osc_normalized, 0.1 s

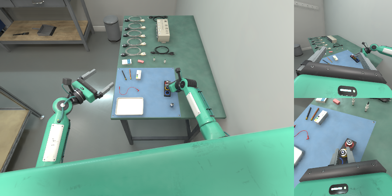R 695 -249 60, 62 30 -72, 44 -90 1, 23. L 590 131 322, 68 -72 -9, -73 -68 -7, 110. Camera 123 -11 855, 52 -8 -85, -15 -99 0

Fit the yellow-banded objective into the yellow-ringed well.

[0.007, 0.004, -0.023, 0.000, 0.000, 0.000, 1.00, 0.000, 0.000, 0.000, 0.000, 0.000, 0.000, -1.00]
